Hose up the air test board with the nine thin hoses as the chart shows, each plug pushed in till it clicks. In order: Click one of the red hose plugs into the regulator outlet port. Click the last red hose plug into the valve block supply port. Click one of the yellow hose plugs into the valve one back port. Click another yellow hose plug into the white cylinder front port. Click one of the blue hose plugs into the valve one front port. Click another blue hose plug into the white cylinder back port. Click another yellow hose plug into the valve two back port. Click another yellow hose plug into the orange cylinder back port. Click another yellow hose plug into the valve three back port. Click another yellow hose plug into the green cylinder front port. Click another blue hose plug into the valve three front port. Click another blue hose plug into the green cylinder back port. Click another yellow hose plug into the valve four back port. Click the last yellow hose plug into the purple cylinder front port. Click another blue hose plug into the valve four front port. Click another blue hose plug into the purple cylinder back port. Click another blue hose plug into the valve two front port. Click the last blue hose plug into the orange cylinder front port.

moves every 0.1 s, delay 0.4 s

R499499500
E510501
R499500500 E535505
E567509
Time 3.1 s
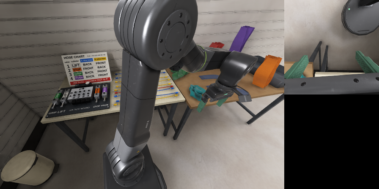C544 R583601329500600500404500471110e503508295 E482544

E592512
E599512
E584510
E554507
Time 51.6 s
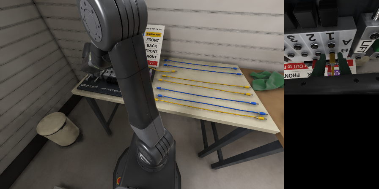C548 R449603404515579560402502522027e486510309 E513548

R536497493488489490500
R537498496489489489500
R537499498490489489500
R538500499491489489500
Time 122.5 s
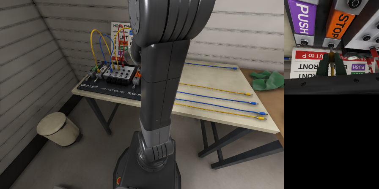C548 R497601411493576564401500489014e508504297 E513548

R500508500
R500509501499500500500
R500508501
R500509501
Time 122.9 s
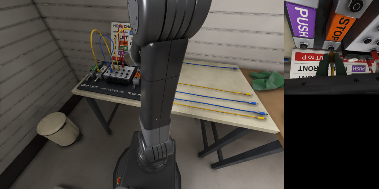C548 R497603411493576564401500489014e508504299 E513548

R500511501498500500500
R500513501
R500514501
R501513501
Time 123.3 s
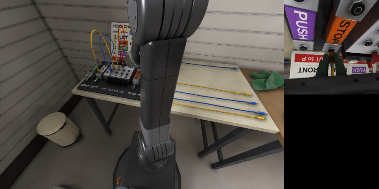C548 R497604411493576565401500489014e507504300 E513548

R500501501500500500500
R500501501498500500500
hold
hold
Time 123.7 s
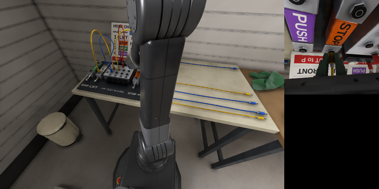C548 R497606411493576565401500489014e507505302 E513548

hold
hold
hold
R501501500499500499513
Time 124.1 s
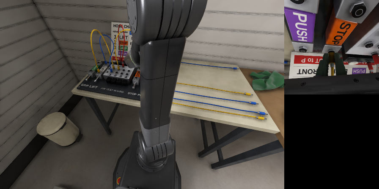C548 R497606411493577564401500489014e507505301 E513548

hold
hold
hold
hold
R500499498
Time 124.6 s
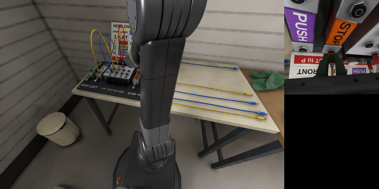C548 R497606411493577564401500489014e507505301 E513548

R501497495
R502494491500501501500
R502491484498502502500
R504490477495503503500
